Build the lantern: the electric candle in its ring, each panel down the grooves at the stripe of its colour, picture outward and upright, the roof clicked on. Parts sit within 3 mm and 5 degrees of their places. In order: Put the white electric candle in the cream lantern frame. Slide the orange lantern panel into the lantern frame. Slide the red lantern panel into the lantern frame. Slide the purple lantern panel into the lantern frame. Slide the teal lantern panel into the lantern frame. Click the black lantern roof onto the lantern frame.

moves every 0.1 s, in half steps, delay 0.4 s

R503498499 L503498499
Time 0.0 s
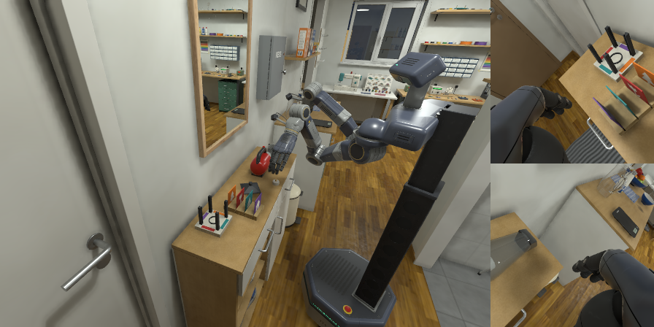C530 R579607541497600497510503599096t515488623i521606624m504606625r487607622l472604602e633596477 L541622460499600504558497581096t515512623i521394624m504394625r487393622l472396602e599630502

hold
L499496502501502503500
R504500500 L493492505501506503500
L484486507501510505500e486496496
L476480509502516508500e477500491
L470476512501520510500e476500490
L465470517500522512500e474498489
L461464519500526516500e469496486
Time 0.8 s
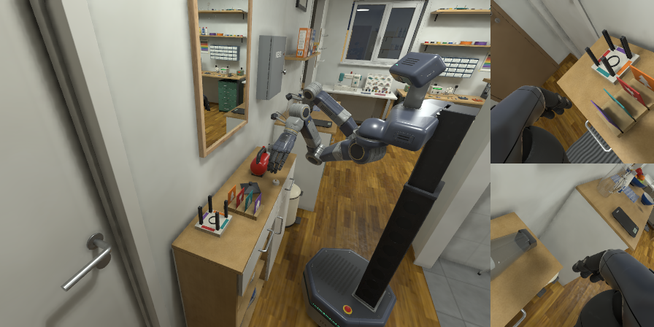C530 R579607541497600497510503599096t515488623i521606624m504606625r487607622l472604602e633596477 L539620461497600505562498579096t515512623i521394624m504394625r487393622l472396602e597630502

L457456519499530518500e465494484
L453450521496534519500e460492481
L452444523492536521500e458494478
L453440526490538522500e453496470
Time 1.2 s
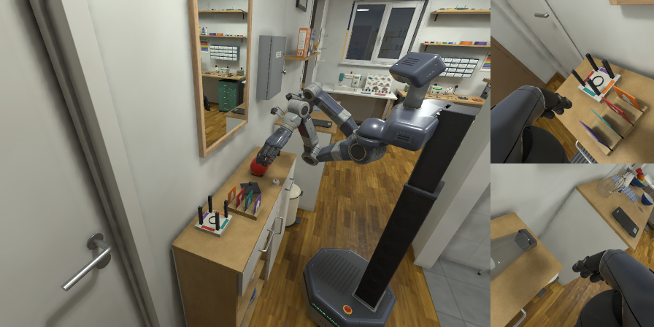C530 R579607541497600497510503599096t515488623i521606624m504606625r487607622l472604602e633597477 L529613465488599506576505564096t515512623i521394624m504394625r487393622l472396602e591629500

L453434528488542525500e452492467
L457432530483544525500e451490465
L460430532480546526500e450490459
L464430534476546525500e449490452
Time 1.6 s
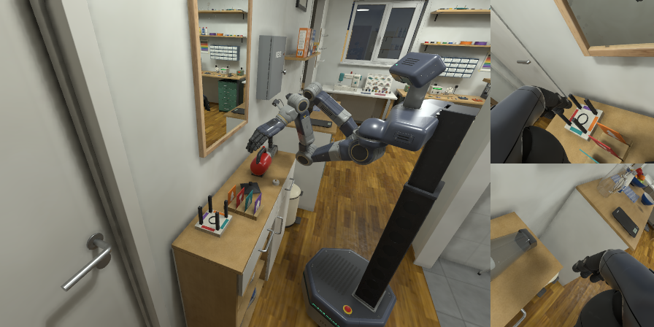C530 R579607541497600497510503599096t515488623i521606624m504606625r487607622l472604602e633596477 L518602470476597505588519543096t515512623i521394624m504394625r487393622l472396602e581627494

L470434536472546525500e451490446
L474438536469548526500e453488442
L479446536465550524500e452488435
L483458537462548522500e457488431
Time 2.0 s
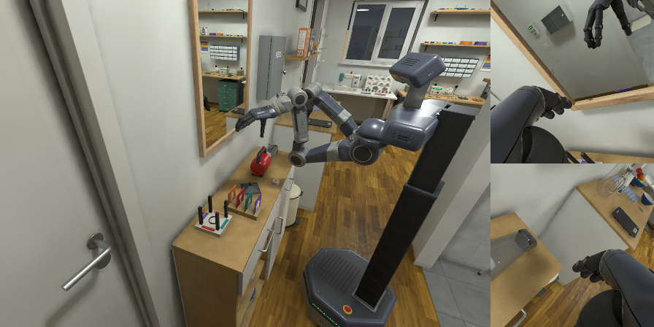C530 R579607541497600497510503599096t515488623i521606624m504606625r487607622l472604602e633596477 L506585478458591500591542501096t515512623i521394624m504394625r487393622l472396602e570624485

L489470535461548519500e461486428
L493482533460548514500e464486423
L496494528459546511500e468484419
L496508523460546509500e476486419
